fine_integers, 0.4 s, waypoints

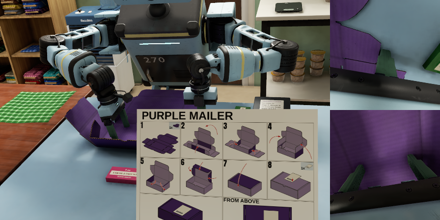R 571 -64 16, 1 19 -98, 100 -3 0, 96. L 468 210 12, 1 2 -100, 1 100 2, 0. Base. Camera 1637 421 695, -85 -25 -47, -23 97 -10
57108,-6435,1624,-21554,-20948,-2029,9553,46790,21019,1221,221,31323,240,0,0,0,0

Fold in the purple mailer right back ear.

57110,-6474,135,-21544,-20965,-2011,9562,46707,19683,1061,256,31372,-1051,500,-5,-9,-2
